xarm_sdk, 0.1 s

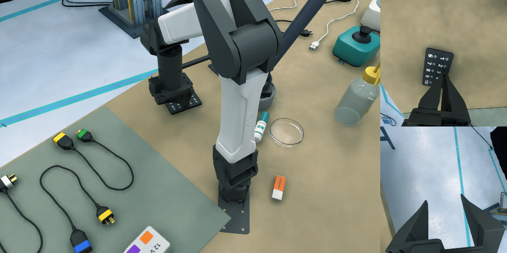R 311 -309 971, 64 9 -77, 59 -71 40, 75. L 193 53 872, -1 -1 -100, -54 84 0, 5. Camera 144 652 1506, 4 -63 -78, -100 -9 2
right.set_servo_cartesian([310.9, -308.6, 971.1, 152.5, -30.3, 54.4])
right.set_gripper_position(850)
left.set_servo_cartesian([193.3, 52.8, 871.9, -179.8, -0.6, -147.4])
left.set_gripper_position(60)

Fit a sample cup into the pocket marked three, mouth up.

left.set_servo_cartesian([192.4, 51.6, 871.6, -179.8, -0.6, -147.0])
left.set_gripper_position(39)
